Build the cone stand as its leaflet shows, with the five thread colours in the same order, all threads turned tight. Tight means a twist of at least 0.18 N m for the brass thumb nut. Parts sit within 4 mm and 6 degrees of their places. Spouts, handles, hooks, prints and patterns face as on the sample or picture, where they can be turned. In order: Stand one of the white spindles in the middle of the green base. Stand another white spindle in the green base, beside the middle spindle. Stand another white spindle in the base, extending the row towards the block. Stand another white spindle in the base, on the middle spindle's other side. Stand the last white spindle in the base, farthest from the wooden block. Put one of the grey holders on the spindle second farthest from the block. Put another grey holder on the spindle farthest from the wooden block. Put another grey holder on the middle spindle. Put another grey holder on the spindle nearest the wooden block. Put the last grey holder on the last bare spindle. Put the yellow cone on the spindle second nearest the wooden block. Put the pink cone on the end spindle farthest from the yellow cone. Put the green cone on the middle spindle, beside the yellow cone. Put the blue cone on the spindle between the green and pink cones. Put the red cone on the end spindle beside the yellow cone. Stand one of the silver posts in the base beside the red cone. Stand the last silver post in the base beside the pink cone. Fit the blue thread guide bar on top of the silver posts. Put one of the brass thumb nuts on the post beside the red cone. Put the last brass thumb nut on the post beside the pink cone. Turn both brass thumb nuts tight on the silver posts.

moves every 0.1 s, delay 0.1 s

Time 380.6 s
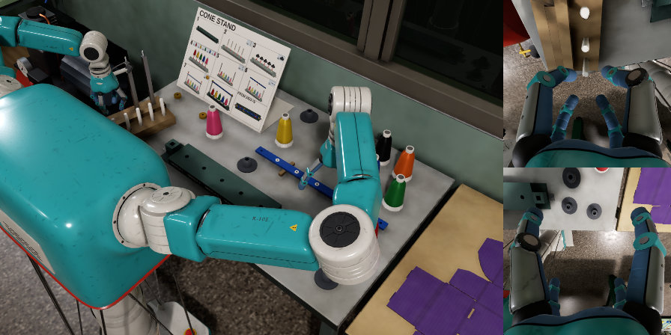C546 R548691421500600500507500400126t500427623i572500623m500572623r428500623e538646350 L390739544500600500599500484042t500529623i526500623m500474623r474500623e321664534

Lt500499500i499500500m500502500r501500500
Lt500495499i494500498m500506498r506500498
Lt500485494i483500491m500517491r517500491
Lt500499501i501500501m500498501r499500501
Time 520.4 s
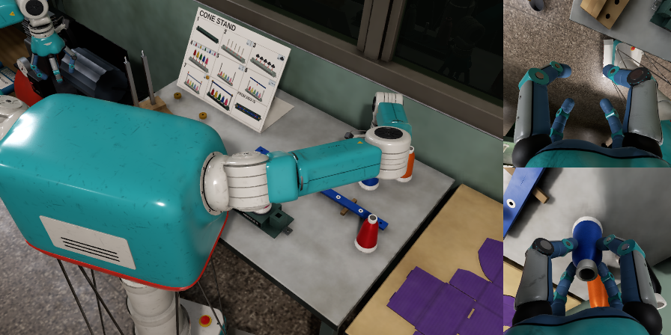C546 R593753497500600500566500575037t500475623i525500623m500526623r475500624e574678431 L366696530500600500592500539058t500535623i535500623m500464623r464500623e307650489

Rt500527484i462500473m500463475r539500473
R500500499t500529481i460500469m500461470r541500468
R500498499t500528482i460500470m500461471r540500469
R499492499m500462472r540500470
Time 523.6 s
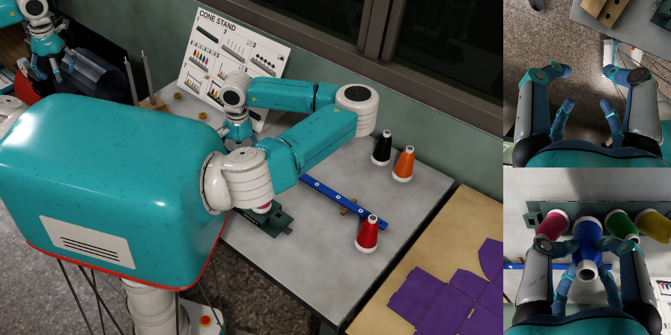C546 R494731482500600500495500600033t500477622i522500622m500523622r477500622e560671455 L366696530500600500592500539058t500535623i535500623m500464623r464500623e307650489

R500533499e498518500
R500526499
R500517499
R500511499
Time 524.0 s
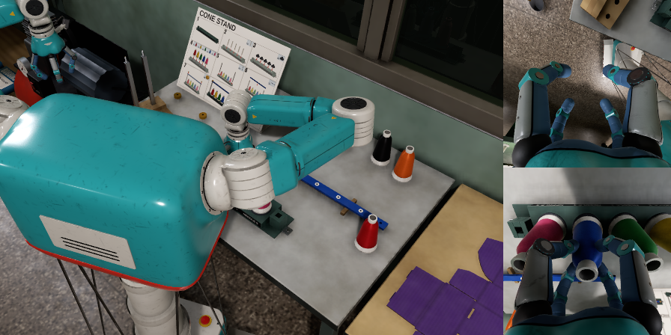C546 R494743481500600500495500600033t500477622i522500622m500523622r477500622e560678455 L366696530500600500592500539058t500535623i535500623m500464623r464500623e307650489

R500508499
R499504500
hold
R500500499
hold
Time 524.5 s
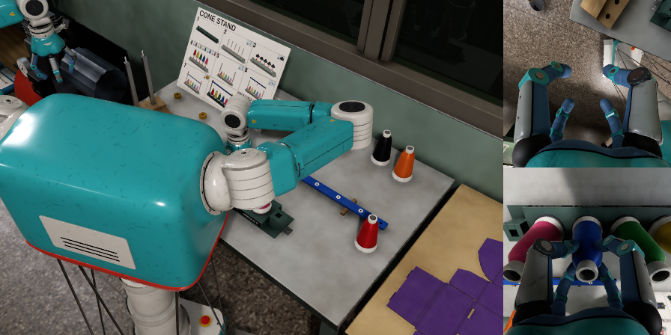C546 R494745481500600500495500600034t500476622i523500622m500524622r476500623e560679455 L366696530500600500592500539058t500535623i535500623m500464623r464500623e307650489

Rt500521488i468500481m500469481r533500479
R500501499t500508497i488500495m500488495r513500495
Rt500499500i501500500m500501500r499500500
Rt500498500i502500500m500502500r498500500
R500500499t500497500i502500500m500502500r497500500
Rt500496500i503500500m500503500r497500500
R500496499t500489500i512500500m500511500r488500500
R499483499t500491501m500510501r490500501
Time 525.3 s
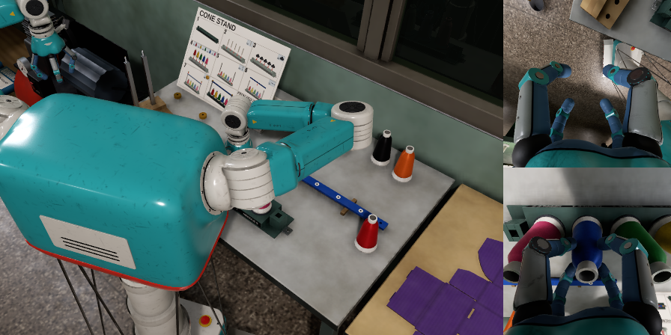C546 R494745481500600500495500600046t500470622i528500622m500529622r471500623e560679455 L366696530500600500592500539058t500535623i535500623m500464623r464500623e307650489

R500470500i508500501
R504467498r497500500
R509470495t500499500
R520475490499503500500t500499500
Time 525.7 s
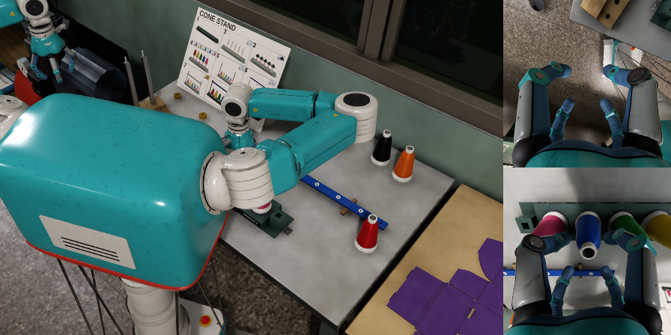C546 R496732481500600500495500600059t500464623i536500623m500536623r464500623e562671453 L366696530500600500592500539058t500535623i535500623m500464623r464500623e307650489

R532480485499507500500
R540483480500510500500
R544485478500512500500
R545487477500513500500
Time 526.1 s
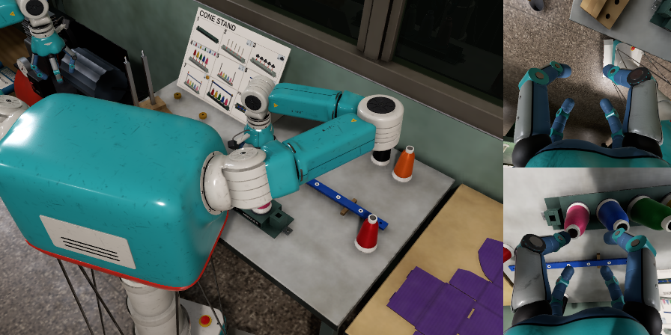C546 R512725473500600500509500600060t500464623i536500623m500537623r464500623e573664435 L366696530500600500592500539058t500535623i535500623m500464623r464500623e307650489

R545490477500514500500
R546493478500514500500
R547497478500513500500
R546503477500513500500
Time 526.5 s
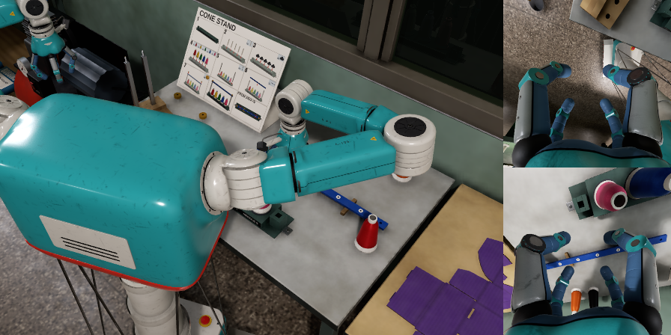C546 R533722464500600500529500596060t500464623i536500623m500537623r463500623e579656409 L366696530500600500592500539058t500535623i535500623m500464623r464500623e307650489

R545509478500514500500
R545513478500514500500
R544515478499513499500
R544514478499513499500
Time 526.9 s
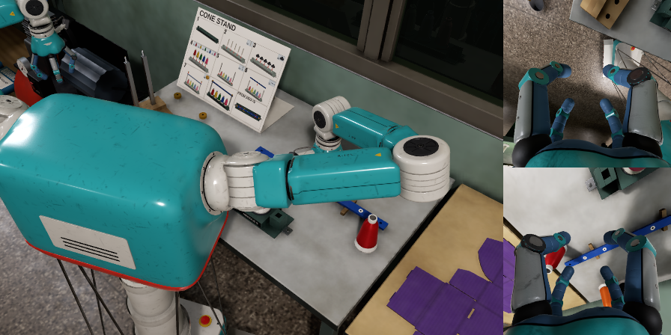C546 R553728454500600500548500588060t500464623i536500623m500537623r463500623e577650391 L366696530500600500592500539058t500535623i535500623m500464623r464500623e307650489

R545511478500513500500
R546509477500513500500
R544507478500512500500
R538506482500508500500
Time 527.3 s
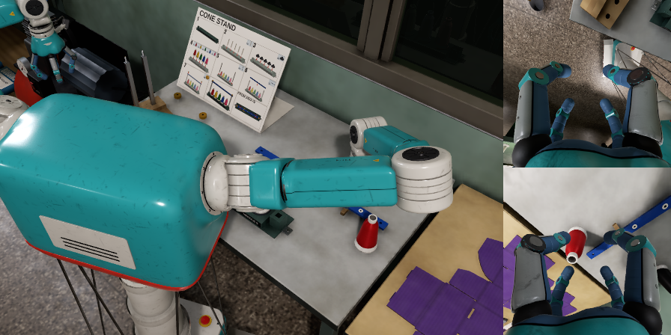C546 R573732445499600500564501577060t500464623i536500623m500537623r463500623e573645381 L366696530500600500592500539058t500535623i535500623m500464623r464500623e307650489

R530504486500504499500
R516502491
hold
R500499500500500500500
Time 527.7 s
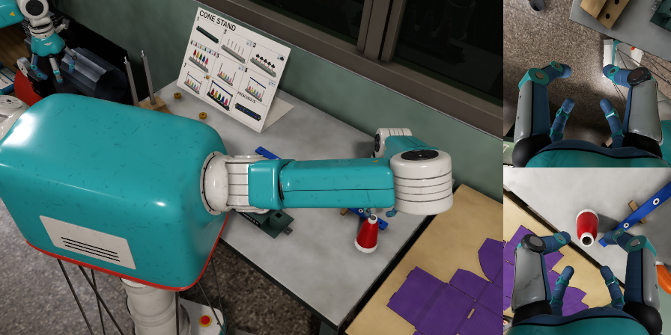C546 R581734441500600500567500575060t500464623i536500623m500537623r463500623e572644379 L366696530500600500592500539058t500535623i535500623m500464623r464500623e307650489

hold
R499498500
R499500499t500504500i495500500m500496500r504500500
R500511499t500505500m500495500r505500500
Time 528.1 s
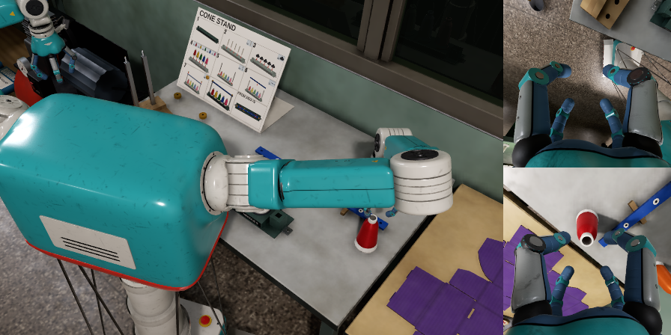C546 R581734441500600500567500575058t500464623i536500623m500536623r464500623e572644379 L366696530500600500592500539058t500535623i535500623m500464623r464500623e307650489

R501522499i494500500m500495500r505500500
R501529500t500504500i494500500m500495500r505500500
R500531500t500504500i494500500m500495500r505500500
R499526500t500504500i494500500m500495500r505500500
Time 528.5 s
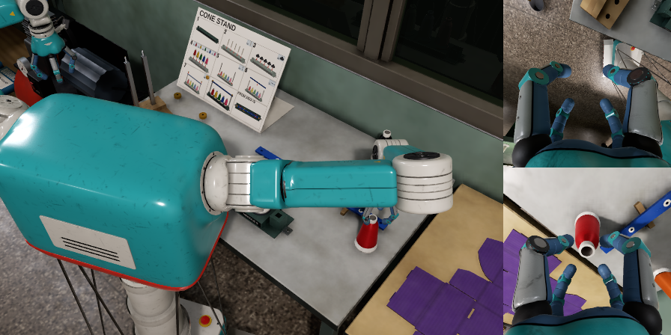C546 R581746441500600500567500575046t500470623i528500623m500530623r470500623e575649384 L366696530500600500592500539058t500535623i535500623m500464623r464500623e307650489

R500518499t500504500i494500500m500495500r505500500
R500512499t500504500i494500500m500495500r505500500
R499510499t500504500i494500500m500495500r505500500
R500506500t500504500i499500499m500495500r501500500
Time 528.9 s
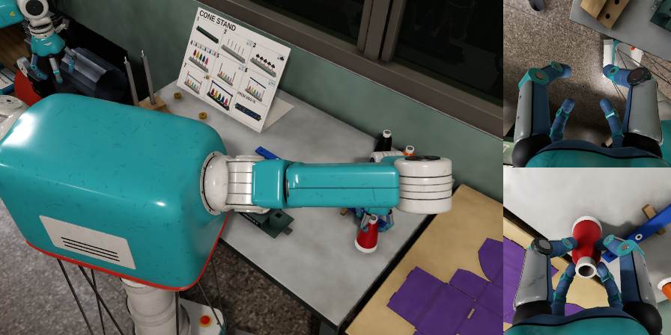C546 R581753441500600500567500575037t500475623i524500624m500525623r474500624e577653386 L366696530500600500592500539058t500535623i535500623m500464623r464500623e307650489

Rt500501500i496500499m500498499r503500499
R500501499t500512495i480500490m500482491r520500491
Rt500523487i465500478m500467479r535500479
Rt500530481i458500467m500460470r543500469
hold
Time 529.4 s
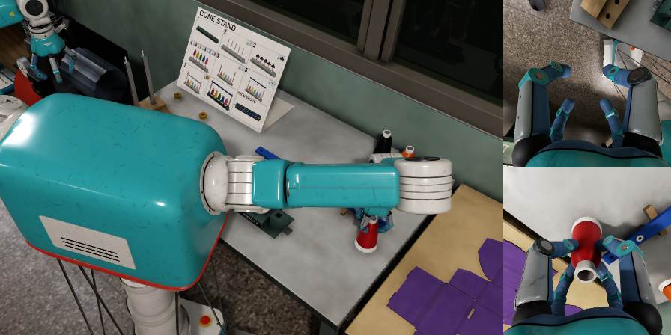C546 R581753441500600500567500575033t500477622i522500623m500523622r475500623e577653386 L366696530500600500592500539058t500535623i535500623m500464623r464500623e307650489

R500499499i459500468r541500470
R499494501
R496488503
R487484511
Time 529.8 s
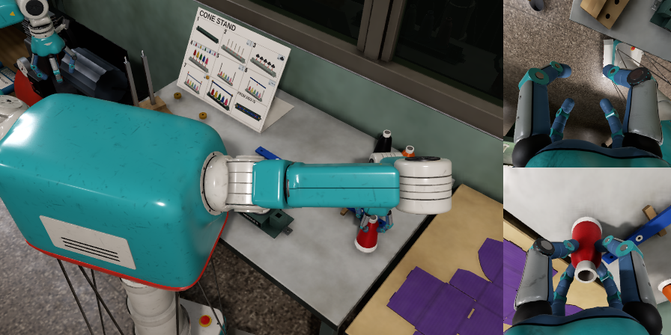C546 R581751441500600500567500575032t500477622i522500623m500522622r475500622e577652386 L366696530500600500592500539058t500535623i535500623m500464623r464500623e307650489

R477482519500499500500
R468482526500497500500e503501515
R463481530500496500500e505505519
R461481533500495500500e506509523
